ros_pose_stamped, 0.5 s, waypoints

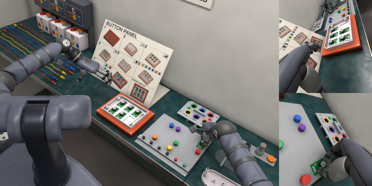R 612 -228 872, 0 0 -100, 89 45 1, 6, tips 15 31 124, 16 61 125, 6 44 72, -10 41 64, -21 40 58. L 595 330 932, 5 -17 -98, -28 94 -17, 96, tips 16 33 110, 21 -126 110, 4 -127 112, -12 -128 108, -30 -122 87. Camera -136 -293 1724, 67 34 -66, 51 -86 6
right_pose: {position: {x: 0.6119, y: -0.2280, z: 0.8724}, orientation: {x: 0.524, y: 0.852, z: 0.003, w: 0.000}}
right_gripper: {position: 0.0064}
right_thumb: {thumb_x: 0.0150, thumb_y: 0.0308, thumb_z: 0.1243}
right_index: {index_x: 0.0159, index_y: 0.0606, index_z: 0.1252}
right_middle: {middle_x: 0.0065, middle_y: 0.0437, middle_z: 0.0722}
right_ring: {ring_x: -0.0098, ring_y: 0.0407, ring_z: 0.0642}
right_little: {little_x: -0.0213, little_y: 0.0396, little_z: 0.0578}
left_pose: {position: {x: 0.5948, y: 0.3298, z: 0.9321}, orientation: {x: -0.143, y: 0.986, z: -0.087, w: 0.011}}
left_gripper: {position: 0.0960}
left_thumb: {thumb_x: 0.0156, thumb_y: 0.0330, thumb_z: 0.1096}
left_index: {index_x: 0.0207, index_y: -0.1264, index_z: 0.1104}
left_middle: {middle_x: 0.0041, middle_y: -0.1267, middle_z: 0.1116}
left_ring: {ring_x: -0.0124, ring_y: -0.1275, ring_z: 0.1078}
left_little: {little_x: -0.0299, little_y: -0.1221, little_z: 0.0870}

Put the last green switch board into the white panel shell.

right_pose: {position: {x: 0.6106, y: -0.2265, z: 0.8862}, orientation: {x: 0.524, y: 0.852, z: 0.002, w: 0.000}}
right_gripper: {position: 0.0000}
right_thumb: {thumb_x: 0.0157, thumb_y: 0.0341, thumb_z: 0.1231}
right_index: {index_x: 0.0165, index_y: 0.0563, index_z: 0.1244}
right_middle: {middle_x: 0.0065, middle_y: 0.0437, middle_z: 0.0687}
right_ring: {ring_x: -0.0098, ring_y: 0.0415, ring_z: 0.0610}
right_little: {little_x: -0.0214, little_y: 0.0405, little_z: 0.0553}
left_pose: {position: {x: 0.5950, y: 0.3300, z: 0.9319}, orientation: {x: -0.143, y: 0.986, z: -0.087, w: 0.011}}
left_thumb: {thumb_x: 0.0155, thumb_y: 0.0331, thumb_z: 0.1096}
left_index: {index_x: 0.0206, index_y: -0.1264, index_z: 0.1104}
left_middle: {middle_x: 0.0041, middle_y: -0.1267, middle_z: 0.1115}
left_little: {little_x: -0.0298, little_y: -0.1224, little_z: 0.0871}
